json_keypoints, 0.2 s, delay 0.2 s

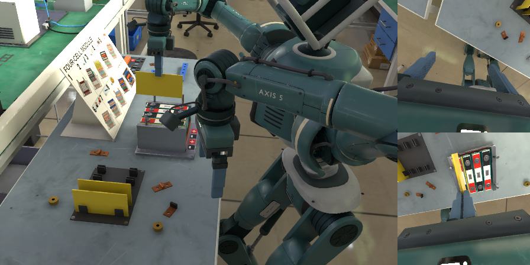R 375 -284 278, 2 2 -100, -27 -96 -3, 2. L 328 257 330, 0 0 -100, 0 -100 0, 110. Base. Camera 475 831 824, -17 -81 -57, -98 18 4
{"right": {"points": [373.5, -286.6, 398.4, 378.4, -273.0, 278.8, 372.4, -294.2, 278.2]}, "left": {"points": [328.2, 256.7, 450.0, 328.3, 191.6, 330.1, 328.1, 321.6, 329.9]}, "base": [0.0, 0.0, 0.000]}

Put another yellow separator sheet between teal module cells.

{"right": {"points": [351.3, -315.2, 355.8, 355.4, -304.0, 236.0, 349.9, -323.4, 235.7]}, "left": {"points": [328.3, 256.6, 449.9, 328.5, 191.6, 330.0, 328.2, 321.6, 329.9]}, "base": [0.0, 0.1, 0.000]}
